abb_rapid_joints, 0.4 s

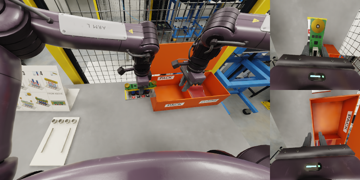R joints 138 57 -130 117 -80 22 52, 425 -281 233, 0 0 -100, 100 3 0, 25. L joints 118 -1 -111 87 -70 29 90, 451 -68 207, 0 0 -100, 100 3 0, 31. Torso joints 775. Base. Head -6 53. Camera 131 -8 628, 60 -6 -80, -10 -100 0
T_ROB_R: MoveAbsJ [137.9,56.7,-130.4,117.2,-80.4,21.9,51.9], vmax, fine, tool0;
T_ROB_R: g_MoveTo 25.0;
T_ROB_L: MoveAbsJ [117.8,-1.3,-110.7,87.2,-69.7,28.6,90.3], vmax, fine, tool0;
T_ROB_L: g_MoveTo 31.5;
Set_torso [774.8];
Set_base [0.0,0.0,0.0];
Set_head [-5.6,52.7];

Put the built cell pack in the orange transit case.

T_ROB_R: MoveAbsJ [138.0,56.5,-130.2,117.6,-80.4,21.9,52.4], vmax, fine, tool0;
T_ROB_L: MoveAbsJ [118.0,-0.8,-110.4,87.9,-69.7,28.5,90.4], vmax, fine, tool0;
T_ROB_L: g_MoveTo 0.0;
Set_base [2.8,-8.1,0.0];
